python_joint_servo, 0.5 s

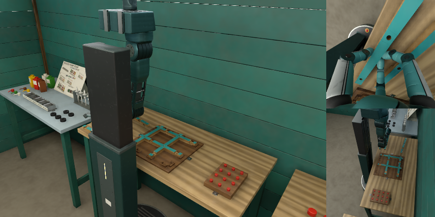R joints -85 3 93 40 -98 89, 39 315 18, 0 0 -100, 100 1 0, 17, tips 0 -27 153, 10 6 148, -10 6 149. Torso joints 822. Base. Camera -753 -826 836, 71 57 -43, 63 -77 2
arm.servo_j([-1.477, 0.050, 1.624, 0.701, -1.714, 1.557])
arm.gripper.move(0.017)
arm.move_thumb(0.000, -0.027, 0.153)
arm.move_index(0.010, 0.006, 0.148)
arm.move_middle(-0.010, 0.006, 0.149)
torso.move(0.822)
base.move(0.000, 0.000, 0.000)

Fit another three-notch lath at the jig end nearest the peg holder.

arm.servo_j([-1.460, 0.055, 1.763, 0.721, -1.829, 1.646])
arm.gripper.move(0.002)
arm.move_thumb(0.000, -0.001, 0.141)
arm.move_index(0.002, -0.003, 0.142)
arm.move_middle(0.001, -0.005, 0.141)
